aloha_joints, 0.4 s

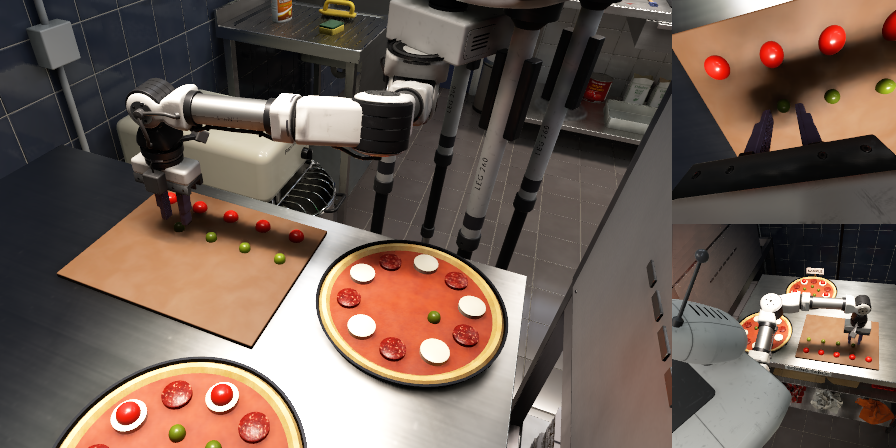R joints -38 106 92 94 74 87 96, 771 -85 46, 0 0 -100, -49 87 0, 32. Torso joints 599. Base. Camera 1020 640 614, -52 -58 -63, -76 64 4
[-0.670, 1.855, 1.611, 1.632, 1.293, 1.515, 1.677, 0.29, 0.599, 0.000, 0.000, 0.000]

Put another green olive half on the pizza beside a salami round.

[-0.669, 1.839, 1.628, 1.640, 1.311, 1.497, 1.673, 0.27, 0.599, 0.000, 0.000, 0.000]
